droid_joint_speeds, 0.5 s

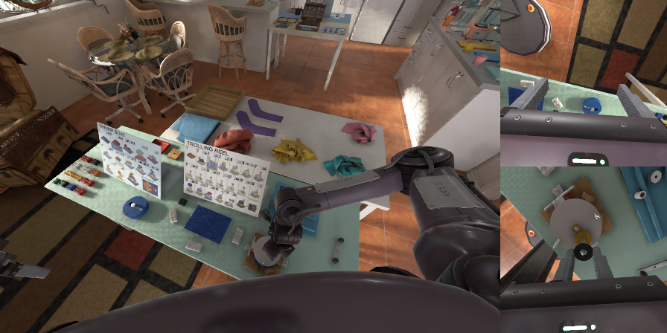R joints 67 40 -111 121 -67 -34 -43, 265 -126 170, 1 0 -100, 51 -86 0, 28. L joints 56 112 -68 112 -75 7 74, 278 534 356, 0 0 -100, 34 94 0, 110. Torso joints 928. Base. Camera 128 -9 852, 60 -9 -79, -15 -99 0

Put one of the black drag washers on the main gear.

[-0.02, -0.01, -0.01, -0.03, 0.03, -0.01, -0.03, 0.77, 0.00, 0.00, 0.00, 0.00, 0.00, 0.00, 0.00, 0.00, 0.000, 0.000, 0.000, 0.000]
